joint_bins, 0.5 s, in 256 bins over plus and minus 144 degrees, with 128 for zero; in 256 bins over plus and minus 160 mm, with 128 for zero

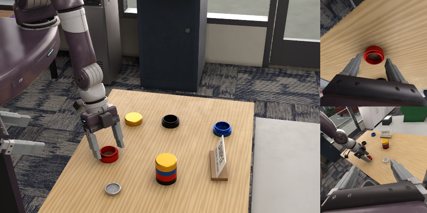R joints 75 29 32 133 65 53 -7, 241 -241 222, 58 65 -50, 69 -71 -12, 94. L joints -38 12 96 55 17 -1 -17, 341 -30 33, 25 -19 -95, 61 79 1, 69. Torso joints 856. Base. Camera 729 -942 807, -21 81 -54, 97 24 -2

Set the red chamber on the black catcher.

128 128 128 128 128 128 128 255 128 132 125 129 115 126 141 187 128 128 128 128
